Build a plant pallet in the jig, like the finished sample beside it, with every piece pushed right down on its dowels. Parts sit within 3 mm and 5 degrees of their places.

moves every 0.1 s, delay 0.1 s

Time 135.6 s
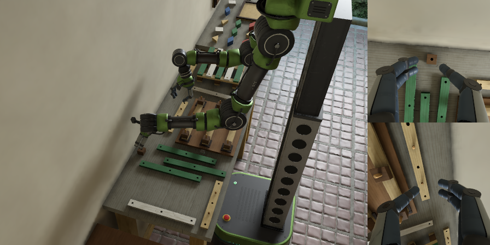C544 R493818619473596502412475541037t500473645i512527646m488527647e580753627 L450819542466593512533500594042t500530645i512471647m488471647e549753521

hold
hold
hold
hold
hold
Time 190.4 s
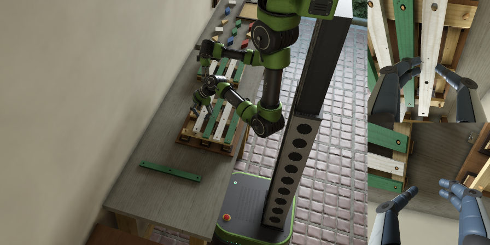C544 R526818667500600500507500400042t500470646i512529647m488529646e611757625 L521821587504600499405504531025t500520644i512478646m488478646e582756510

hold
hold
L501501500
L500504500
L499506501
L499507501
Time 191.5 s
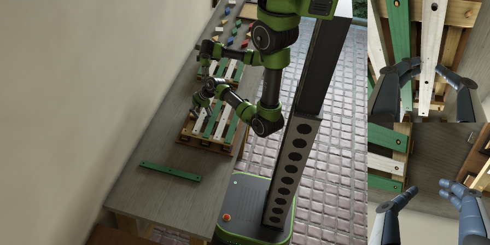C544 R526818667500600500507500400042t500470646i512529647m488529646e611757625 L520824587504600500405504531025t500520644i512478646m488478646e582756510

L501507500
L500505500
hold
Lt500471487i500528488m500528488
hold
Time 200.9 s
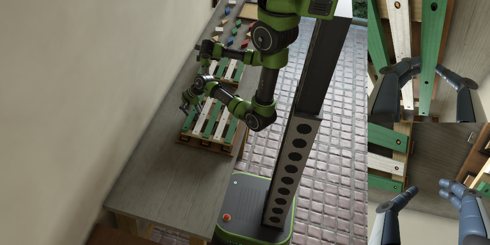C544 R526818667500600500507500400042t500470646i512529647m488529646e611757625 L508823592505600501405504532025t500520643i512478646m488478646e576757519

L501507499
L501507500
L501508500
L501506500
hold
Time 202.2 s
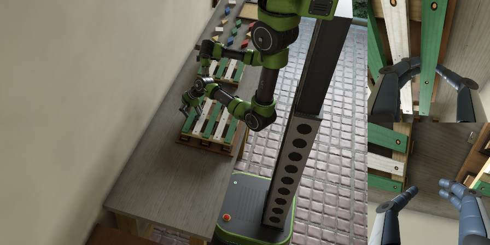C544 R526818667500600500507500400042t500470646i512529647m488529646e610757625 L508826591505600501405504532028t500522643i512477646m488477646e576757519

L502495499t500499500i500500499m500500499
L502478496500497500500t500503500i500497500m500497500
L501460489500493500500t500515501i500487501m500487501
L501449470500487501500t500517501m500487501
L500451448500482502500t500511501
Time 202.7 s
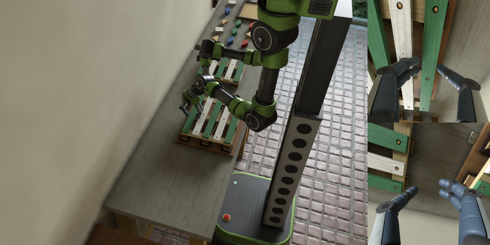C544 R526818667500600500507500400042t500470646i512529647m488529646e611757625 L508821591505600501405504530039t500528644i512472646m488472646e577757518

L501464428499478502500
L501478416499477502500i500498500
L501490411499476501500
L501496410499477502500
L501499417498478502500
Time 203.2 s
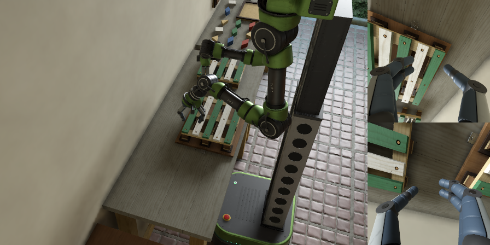C544 R526818667500600500507500400042t500470646i512529647m488529646e611757625 L508807564502600502400502502059t500539645i512463647m488463647e591754507

L501500428498481502500
L501500451498487501500
L501500473
hold
hold
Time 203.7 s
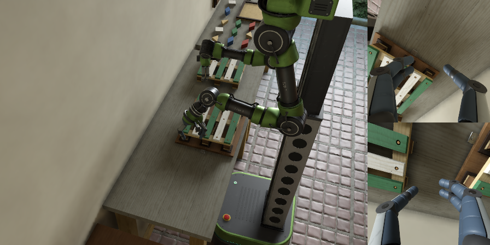C544 R526818667500600500507500400042t500470646i512529647m488529646e610757625 L508807538500600501402501478059t500539645i512462647m488463647e605751508

hold
hold
hold
hold
hold
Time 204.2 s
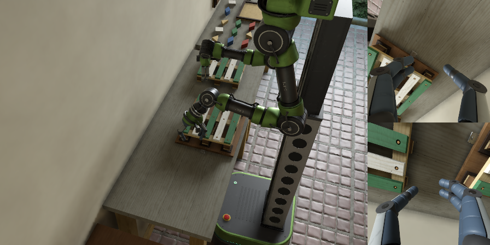C544 R526818667500600500507500400042t500470646i512529647m488529646e610757625 L508807538500600500402500478059t500539645i512462647m488463647e605751508

hold
hold
hold
hold
hold
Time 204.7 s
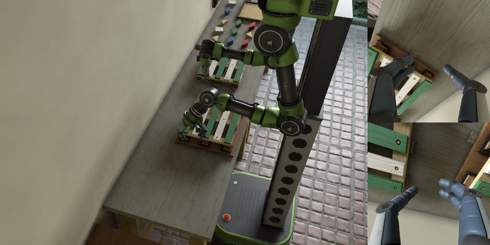C544 R526818667500600500507500400042t500470646i512529647m488529646e610757625 L508807538500600500402500478059t500539645i512462647m488463647e605751508

done
